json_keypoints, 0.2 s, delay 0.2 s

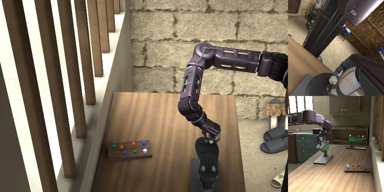R 416 -165 166, -1 0 -100, -75 66 1, 13, tips 12 21 105, 13 57 106, 5 37 62, -8 33 55, -18 33 50. Base. Camera 1427 904 1451, -44 -68 -59, -83 56 -3
{"arm": {"points": [416.7, -165.5, 286.0, 428.4, -176.3, 166.0, 403.7, -154.6, 166.1], "thumb": [12.4, 21.4, 104.8], "index": [13.0, 57.1, 105.7], "middle": [5.3, 36.5, 62.2], "ring": [-8.3, 33.4, 55.2], "little": [-18.1, 33.0, 50.2]}, "base": [0.0, 0.0, 0.000]}

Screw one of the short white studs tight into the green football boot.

{"arm": {"points": [416.2, -165.1, 286.4, 426.1, -170.6, 166.3, 404.7, -159.5, 166.5], "thumb": [12.4, 27.4, 104.8], "index": [13.0, 51.1, 105.7], "middle": [5.3, 36.6, 62.4], "ring": [-8.4, 33.3, 55.1], "little": [-17.8, 32.7, 49.8]}, "base": [0.1, 0.1, 0.000]}
